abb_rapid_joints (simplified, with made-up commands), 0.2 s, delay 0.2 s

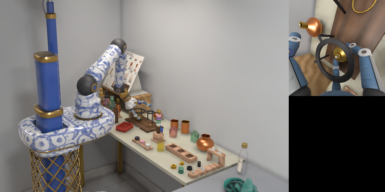R joints -21 54 14 112 -110 36 -32, 539 191 44, 54 -15 -83, -80 22 -56, 89, tips 0 -97 136, 28 13 149, -28 13 149. Torso joints 495. Base. Camera -832 -1779 996, 55 77 -32, 82 -58 1
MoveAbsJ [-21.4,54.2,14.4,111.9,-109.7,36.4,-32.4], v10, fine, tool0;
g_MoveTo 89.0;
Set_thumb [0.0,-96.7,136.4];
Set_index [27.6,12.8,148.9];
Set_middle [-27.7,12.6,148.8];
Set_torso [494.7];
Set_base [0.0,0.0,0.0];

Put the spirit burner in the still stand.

MoveAbsJ [-21.3,54.4,14.4,112.0,-110.2,36.4,-32.1], v10, fine, tool0;
g_MoveTo 98.4;
Set_thumb [0.0,-102.7,133.4];
Set_index [37.3,18.4,148.6];
Set_middle [-38.0,18.0,148.8];
Set_base [-0.1,0.1,0.0];
